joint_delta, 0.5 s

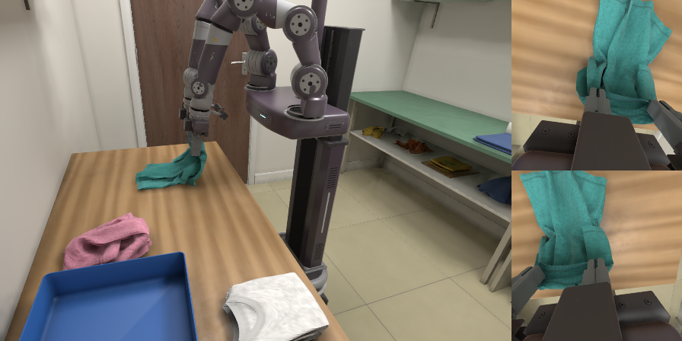R joints -22 22 32 110 -8 9 30, 383 -68 894, 12 2 -99, 0 -100 -2, 5. L joints -24 17 42 101 -8 13 32, 387 51 894, 13 -2 -99, -1 -100 2, 4. Torso joints 733. Base. Camera 567 1019 1326, -35 -82 -45, -93 36 5

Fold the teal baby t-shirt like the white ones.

R487531519517650493363501 L486529515521607495408501 B500500500
